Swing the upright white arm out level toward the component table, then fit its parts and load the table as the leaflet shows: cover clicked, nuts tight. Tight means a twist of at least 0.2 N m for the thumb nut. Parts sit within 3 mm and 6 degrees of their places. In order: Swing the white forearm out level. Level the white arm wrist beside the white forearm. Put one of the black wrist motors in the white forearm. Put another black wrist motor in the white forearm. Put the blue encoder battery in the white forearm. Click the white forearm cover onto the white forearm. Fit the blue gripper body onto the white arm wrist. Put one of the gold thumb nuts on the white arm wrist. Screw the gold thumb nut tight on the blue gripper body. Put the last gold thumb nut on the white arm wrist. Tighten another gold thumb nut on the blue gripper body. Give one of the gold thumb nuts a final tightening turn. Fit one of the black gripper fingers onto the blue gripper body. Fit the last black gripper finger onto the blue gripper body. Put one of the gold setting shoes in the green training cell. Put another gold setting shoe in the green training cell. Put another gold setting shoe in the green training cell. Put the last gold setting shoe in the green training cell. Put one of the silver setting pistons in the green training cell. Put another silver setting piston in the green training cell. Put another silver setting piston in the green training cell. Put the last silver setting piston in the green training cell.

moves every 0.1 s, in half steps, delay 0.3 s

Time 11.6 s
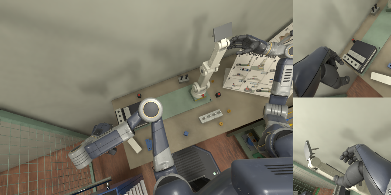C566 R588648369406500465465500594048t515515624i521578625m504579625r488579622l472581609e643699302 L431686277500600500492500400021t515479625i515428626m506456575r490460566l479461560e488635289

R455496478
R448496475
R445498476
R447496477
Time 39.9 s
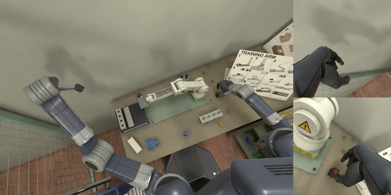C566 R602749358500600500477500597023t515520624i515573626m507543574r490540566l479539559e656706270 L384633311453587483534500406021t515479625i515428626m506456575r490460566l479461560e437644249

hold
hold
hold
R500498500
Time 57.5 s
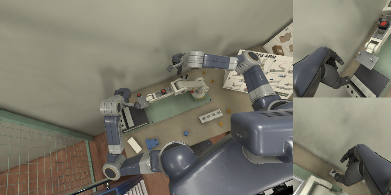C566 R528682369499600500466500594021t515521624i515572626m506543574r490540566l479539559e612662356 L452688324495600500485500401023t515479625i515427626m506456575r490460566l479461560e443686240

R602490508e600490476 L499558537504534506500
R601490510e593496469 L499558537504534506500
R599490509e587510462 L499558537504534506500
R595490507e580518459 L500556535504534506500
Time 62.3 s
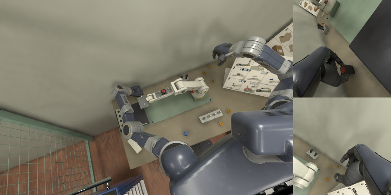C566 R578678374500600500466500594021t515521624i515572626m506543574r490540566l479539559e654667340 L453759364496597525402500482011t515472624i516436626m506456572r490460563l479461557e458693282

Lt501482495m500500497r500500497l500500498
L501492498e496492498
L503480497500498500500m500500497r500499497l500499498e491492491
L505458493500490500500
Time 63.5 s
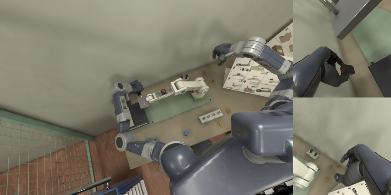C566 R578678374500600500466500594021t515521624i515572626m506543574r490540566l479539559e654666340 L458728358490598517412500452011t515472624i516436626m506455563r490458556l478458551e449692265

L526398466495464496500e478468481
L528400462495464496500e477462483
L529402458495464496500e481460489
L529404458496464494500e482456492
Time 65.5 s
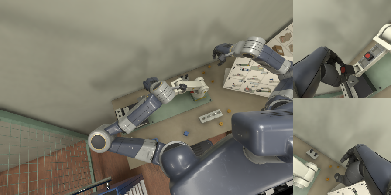C566 R578678374500600500466500594021t515521624i515572626m506543574r490540566l479539559e654667340 L489676331480598493530500405011t515472624i516436626m506455563r490457556l478458551e441643270

L517542521500472504500e539468550
L511536514501482503500e527482534
L507528505499492502500e513494519
L501516498
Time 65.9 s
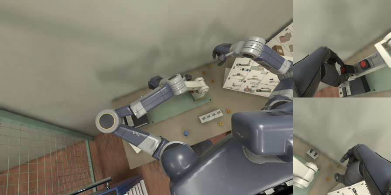C566 R578678374500600500466500594021t515521624i515572626m506543574r490540566l479539559e654667340 L494686337478597487553500415011t515472624i516436626m506455563r490457556l478458551e450635283

L499506497
hold
hold
hold
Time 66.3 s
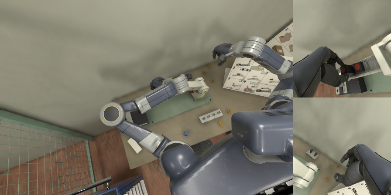C566 R578678374500600500466500594021t515521624i515572626m506543574r490540566l479539559e654667340 L494690338478596485556500417011t515472624i516436626m506455563r490457556l478458551e451634286

L499500497503506499500
L497504497503510499500
L498506495502508501500
L499508497
L501508498
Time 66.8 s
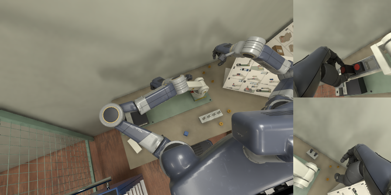C566 R578678374500600500466500594021t515521624i515572626m506543574r490540566l479539559e654667340 L494691338478597487552501415011t515472624i516436626m506455563r490457556l478458551e450635285

L501508498
L501508498
L501508498
L499508497
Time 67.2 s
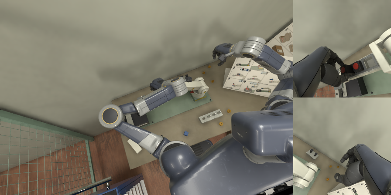C566 R578678374500600500466500594021t515521624i515572626m506543574r490540566l479539559e654667340 L494692338477597488551501414011t515472624i516436626m506455563r490457556l478458551e450636285

L499508497
L499508497
L501508498
L501508498
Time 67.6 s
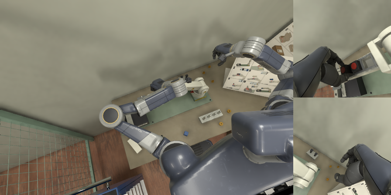C566 R578678374500600500466500594021t515521624i515572626m506543574r490540566l479539559e654667340 L494695338477597488551501414011t515472624i516436626m506455563r490457556l478458551e450637285

L501506498
hold
hold
hold
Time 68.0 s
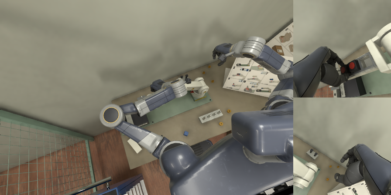C566 R578678374500600500466500594021t515521624i515572626m506543574r490540566l479539559e654667340 L494696338477597488551501414011t515472624i516436626m506455563r490457556l478458551e450638285

L499500497t500491498i501509498
Lt499500500i500501500
Lt500501500i500499500
Lt500503500i500498500
Lt500503500i500497500
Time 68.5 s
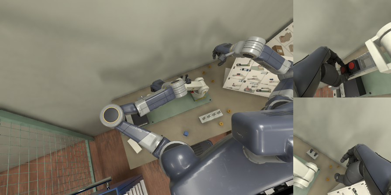C566 R578678374500600500466500594021t515521624i515572626m506543574r490540566l479539559e654667340 L494697338477597488551501414012t515472625i516435626m506455563r490457556l478458551e450639285

Lt500505500i500494500m500501503r500501502l500501501
Lm500501507r501504503l500500503
Lt500502500m500502507r500501505l500501503
Lm500500506r500501504l501502506
Li499500500m500500505r500499505
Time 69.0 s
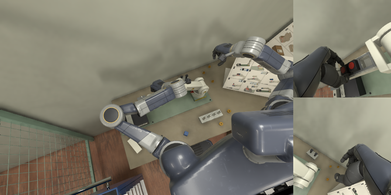C566 R578678374500600500466500594021t515521624i515572626m506543574r490540566l479539559e654667340 L494697338477597488551501414018t515476625i515431626m506455563r490457556l478458551e450639285

L501494498l500500503
L501486498r500500503l500500502
L501470498498500499500e499480493
L499450497r500500502
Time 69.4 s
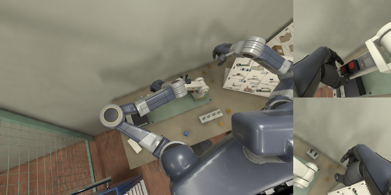C566 R578678374500600500466500594021t515521624i515572626m506543574r490540566l479539559e654667340 L494697338477597488551501414021t515478625i515427626m506457573r490459563l478461558e450638285

L500446496r500500501
L500456496e499496497
L499472497e497506501
Le499504502
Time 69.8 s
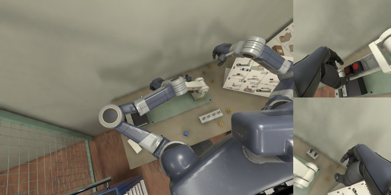C566 R578678374500600500466500594021t515521624i515572626m506543574r490540566l479539559e654667340 L494689338477597487551500414021t515478625i515427626m506457574r490459565l478461559e450634284

L501498498
hold
hold
R501494498 L499494497
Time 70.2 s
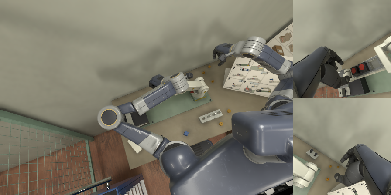C566 R578678374500600500466500594021t515521624i515572626m506543574r490540566l479539559e654667340 L494684337478597487551500414021t515478625i515427626m506457574r490459566l478461559e450634284

R501484498e499486502 L499484497e499486497
R499470497e499472502 L499470497e498474499
R500456496e497460501 L501458498e500462500
R500452496e497456503 L501452498e500460500
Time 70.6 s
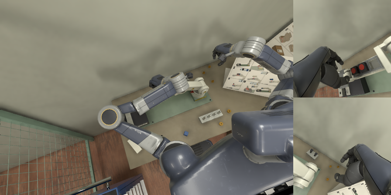C566 R578677374500600500466500594021t515521624i515572626m506543574r490540566l479539559e654666340 L494684338477597487551500414021t515478625i515427626m506457574r490459566l478461559e450634284

R501456498e497460503 L502456496e500462500
R501464498e497464501 L499464497e498466499
R499464497e500466500 L499466497e498466499
R499464497e500466500 L499466497e498466499
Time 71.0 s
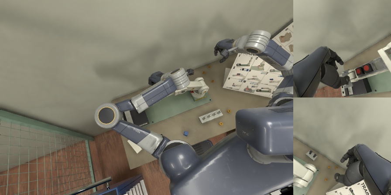C566 R578668374500600500466500594021t515521624i515572626m506543574r490540566l479539559e654656341 L494674338478597487551500414021t515478625i515427626m506457574r490459566l478461559e450624284

R499464497e498464499 L501464498e500466500
R501464498e499466502 L501464498e500466500
R501468498e497470501 L501466498e500470500
R499472497e498474499 L499472497e497474501
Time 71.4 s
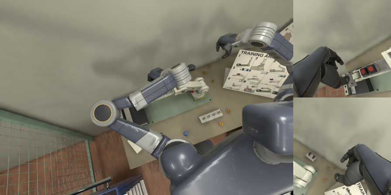C566 R578661374500600500466500594021t515521624i515572626m506543574r490540566l479539559e654650341 L494668338478597487551500414021t515478625i515427626m506457574r490459566l478461559e450619284

R499468497e498468499 L499468497e497468501
R500468496e501466498 L500468496e497464501
R502478496e502476496 L502478496e499474502
Le499490502
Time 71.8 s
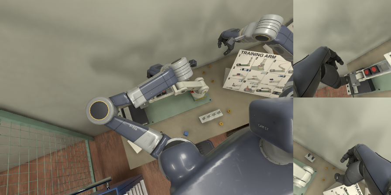C566 R578654374500600500466500594021t515521624i515572626m506543574r490540566l479539559e654644341 L494660338477597487551500414021t515478625i515427626m506457574r490459566l478461559e450612284

L501500498
hold
R499498497
hold
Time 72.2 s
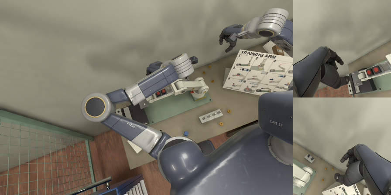C566 R578650374500600500466500594021t515521624i515572626m506543574r490540566l479539559e655639340 L494656337477597487551500414021t515478625i515427626m506457574r490459566l478461559e450606284

R498502490t500499500i500501500 L493500495502500496500
R493508482501502498500e499494502 L478502490503500493500e476528474
R483520464502504496500e504476502 L455510482507500490500e461540445
R471534441502506496500e496472509 L427520477509500484500e443548402
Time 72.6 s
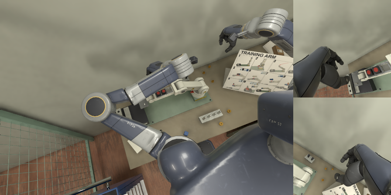C566 R578650374500600500466500594021t515521624i515572626m506543574r490540566l479539559e654639340 L494656338478597487551500414021t515478625i515427626m506457574r490459566l478461559e449607283

R463546425502508495500e484464517 L408528470510502483500e445556373
R460552417503510493500e468452527 L398534468507502488500
R462558418501512494500e453434532 L398536468505500493500e474568381
R462564427499512497500e435442537 L399538471504500495500e489564390
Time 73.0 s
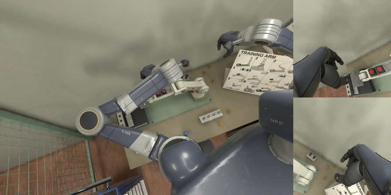C566 R574656365502600501469500595022t515521624i515573626m506543574r490540566l479539559e653633342 L483660335487599492551500414021t515478625i515427626m506457574r490459566l478461559e439617264

R464572438499514502500e421466540 L400538473504500495500e500552395
R464582449498516505500e416492537 L398536473502500495500e509548401
R462586457497518507500e414524532 L401534472503500493500e516544413
R461588459498520510500e414554526 L405532473506500492500e520538426
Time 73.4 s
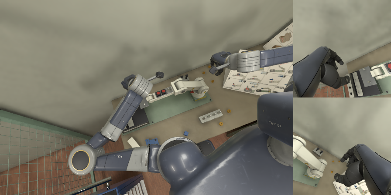C566 R566670349506600502478499597022t515521624i515573626m506543574r490540566l479539559e640622350 L460668328493600496550500414021t515478625i515427626m506457574r490459566l478461559e436630238

R463590460500518511500e418568516 L418526477505500493500e518530449
R465590460500516509500e422572507 L444518484504500495500e513520471
R467590457500514509500e426570500 L469510491
R470590454499510508500e433574488 L489502495
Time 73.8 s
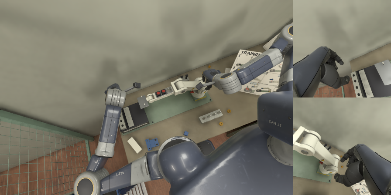C566 R557689339501600500491500600022t515521624i515573626m506543574r490540566l479539559e622631355 L439676323499600499550499414021t515478625i515427626m506457574r490459566l478461559e440638223

R471588452499508508500e442572483
R470588449501506507500e440568478
R470588449501504507500
R470588449499506506500
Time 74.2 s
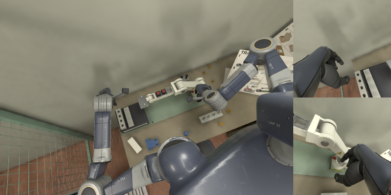C566 R549709330495600500500500600022t515521624i515573626m506543574r490540566l479539559e606647353 L432678321501600500550500413021t515478625i515427626m506457574r490459566l478461559e441640220

R471584446500510504500
R477576437499514502500
R482566427499520497500
R487556416499526493500
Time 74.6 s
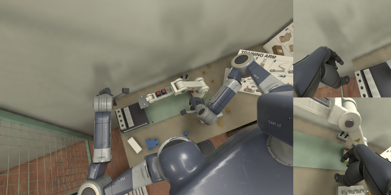C566 R542729319490600501505500600022t515521624i515573626m506543574r490540566l479539559e595663345 L433678321500600500550500414021t515478625i515427626m506457574r490459566l478461559e441640220

R492548409498530490500e446564415
R494544410498532490500e449550416
R496538424497528492500e462536427
R499528447498520495500e477522448
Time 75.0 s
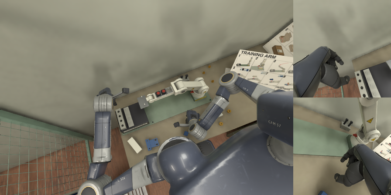C566 R538742305493600501519500598022t515521624i515573626m506543574r490540566l479539559e586676333 L433678321500600500550500414021t515478625i515427626m506457574r490459566l478461559e441640220

R500516470498512499500
R502506486
R502500496
hold
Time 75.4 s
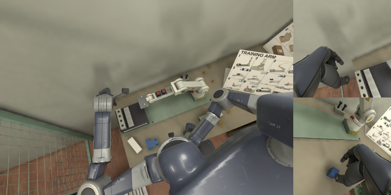C566 R537751288500600501540499592022t515521624i515573626m506543574r490540566l479539559e577685316 L433678321500600500550500414021t515478625i515427626m506457574r490459566l478461559e441640221

hold
R503508499
R504516500500498500500
R504526500
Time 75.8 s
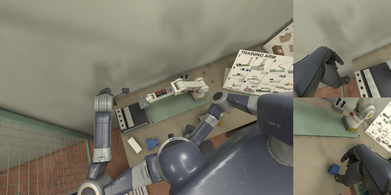C566 R537751287500600500541500591022t515521624i515573626m506543574r490540566l479539559e577685315 L433678321500600500550500414021t515478625i515427626m506457574r490459566l478461559e441640221

R504530502
R503524499
R503516499500500500500
R503508499
